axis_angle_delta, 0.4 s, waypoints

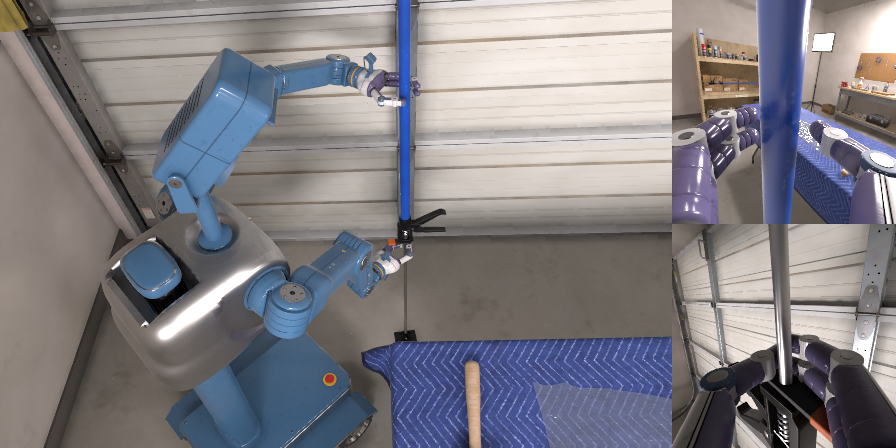R 665 -51 610, 99 8 -12, -8 100 -5, 0, tips 0 -5 143, 12 3 144, -12 2 144. L 683 -31 1229, 18 -98 4, -98 -17 4, 48, tips 0 33 145, 12 -32 147, -12 -32 147. Camera -189 -842 2216, 36 50 -78, 74 -67 -9

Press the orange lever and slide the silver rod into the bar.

right position: -0.2 0.0 0.0; rotation: 0.55 0.83 0.07 1.0; thumb: 0.0 1.6 -0.9; index: 0.0 -0.9 -0.5; middle: 0.0 -1.2 -0.5
left position: -0.1 1.3 0.0; rotation: 0.13 0.99 0.00 0.6; gripper: 4.8; thumb: 0.0 0.0 0.0; index: 0.0 -0.1 0.0; middle: 0.0 0.0 0.0
